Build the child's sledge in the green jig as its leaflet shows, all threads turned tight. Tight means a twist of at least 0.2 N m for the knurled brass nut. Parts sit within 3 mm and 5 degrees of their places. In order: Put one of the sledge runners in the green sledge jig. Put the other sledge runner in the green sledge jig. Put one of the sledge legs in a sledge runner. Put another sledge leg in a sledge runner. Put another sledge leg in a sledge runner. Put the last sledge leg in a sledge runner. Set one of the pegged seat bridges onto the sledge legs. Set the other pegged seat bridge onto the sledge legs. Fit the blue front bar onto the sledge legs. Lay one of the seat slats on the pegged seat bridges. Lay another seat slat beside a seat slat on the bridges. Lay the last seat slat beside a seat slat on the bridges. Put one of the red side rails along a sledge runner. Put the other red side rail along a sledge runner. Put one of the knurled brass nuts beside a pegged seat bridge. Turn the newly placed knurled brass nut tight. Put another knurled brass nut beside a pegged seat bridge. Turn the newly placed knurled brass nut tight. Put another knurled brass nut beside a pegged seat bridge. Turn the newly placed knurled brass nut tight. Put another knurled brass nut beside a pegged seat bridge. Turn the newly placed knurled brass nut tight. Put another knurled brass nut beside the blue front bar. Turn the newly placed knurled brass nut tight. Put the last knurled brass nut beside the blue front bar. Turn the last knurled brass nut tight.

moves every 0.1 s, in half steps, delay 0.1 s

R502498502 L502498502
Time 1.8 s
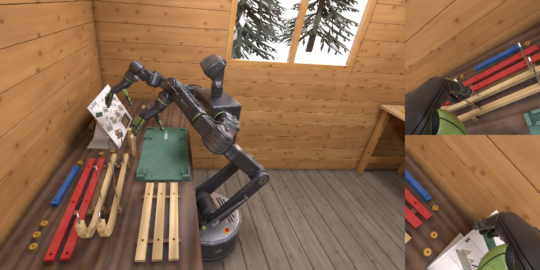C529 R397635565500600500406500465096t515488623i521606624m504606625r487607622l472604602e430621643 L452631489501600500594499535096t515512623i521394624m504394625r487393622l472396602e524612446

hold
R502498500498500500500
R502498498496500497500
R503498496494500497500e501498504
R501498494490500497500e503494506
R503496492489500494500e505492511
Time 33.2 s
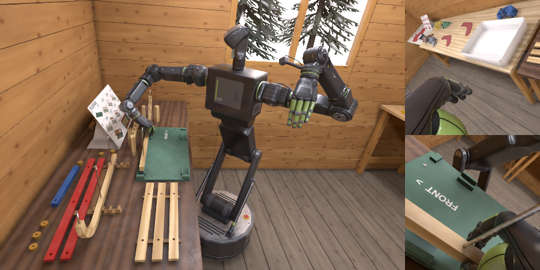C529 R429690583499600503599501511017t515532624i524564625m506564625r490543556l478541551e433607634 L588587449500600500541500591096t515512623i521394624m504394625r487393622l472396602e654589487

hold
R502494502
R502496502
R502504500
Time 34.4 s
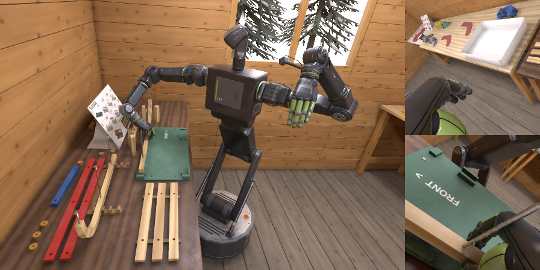C529 R428695582501600502600499509017t515532624i524564625m506564625r490543556l478541551e432609631 L588587449500600500541500591096t515512623i521394624m504394625r487393622l472396602e654589487

hold
R502498502500498500500
R504498502500494500500
hold
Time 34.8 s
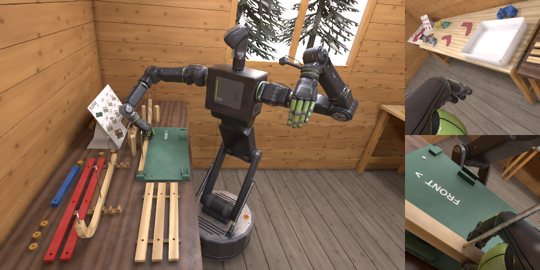C529 R428696582500600503600499509017t515532624i524564625m506564625r490543556l478541551e432609631 L588587449500600500541500591096t515512623i521394624m504394625r487393622l472396602e654589487

R504496502
hold
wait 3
R502494500
R504494498t503520493m500489495
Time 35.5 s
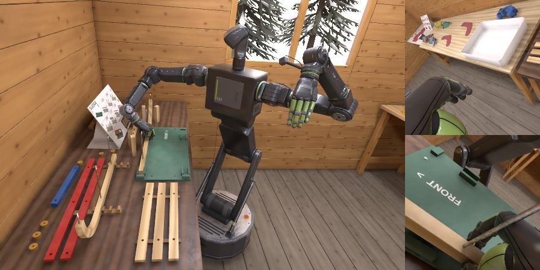C529 R429696582500600503599499511017t515532624i524564625m506564625r490543556l478541551e432609631 L588587449500600500541500591096t515512623i521394624m504394625r487393622l472396602e654589487

hold
hold
R502496502498500500500
hold
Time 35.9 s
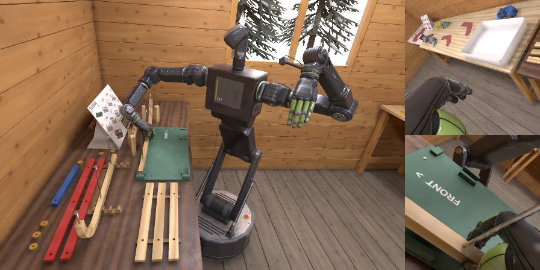C529 R429696582500600503599499511017t516532624i524564625m507564625r490543556l478541551e432609631 L588587449500600500541500591096t515512623i521394624m504394625r487393622l472396602e654589487

R502498500
R502500496498500498500
R502504494
R502504498498500498500
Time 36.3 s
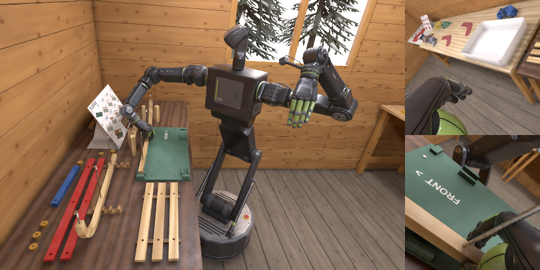C529 R429696581501600502599499511017t516532624i524564625m507564625r490543556l478541551e432610630 L588587449500600500541500591096t515512623i521394624m504394625r487393622l472396602e654589487

R502502500
R500500502498500500500
hold
R498498502
R498500502498498500500
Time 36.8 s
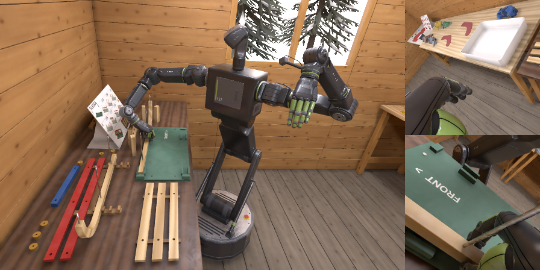C529 R429698581502600501599498511017t516532624i524564625m507564625r490543556l478541551e432611630 L588587449500600500541500591096t515512623i521394624m504394625r487393622l472396602e654589487

R500500502
R504498502498500500500
R504496502
hold
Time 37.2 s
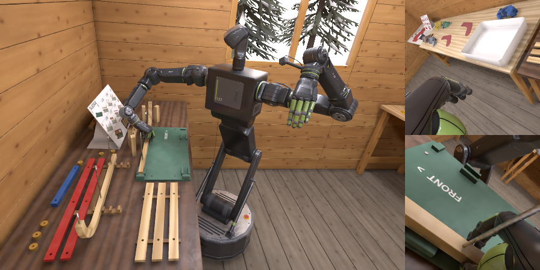C529 R429698581502600500599498512017t516532624i524564625m507563625r490543556l478541551e432611629 L588587449500600500541500591096t515512623i521394624m504394625r487393622l472396602e654589487

hold
R502500496498502502500
R504506494496502502500
R504508496
